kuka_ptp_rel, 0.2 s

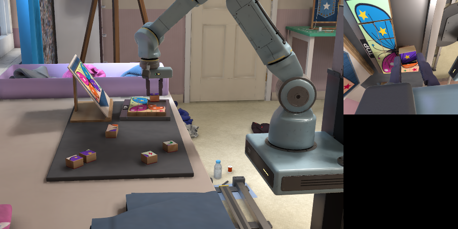R joints 13 29 -15 104 -5 57 41, 509 -203 83, -1 0 -100, -100 -2 1, 31. Torso joints 375. Camera 625 1346 482, -12 -95 -30, -99 12 1

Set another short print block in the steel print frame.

PTP_REL {A1 0.53, A2 1.56, A3 -1.33, A4 -1.27, A5 0.84, A6 -0.01, A7 2.47}
GRIP(26.8)
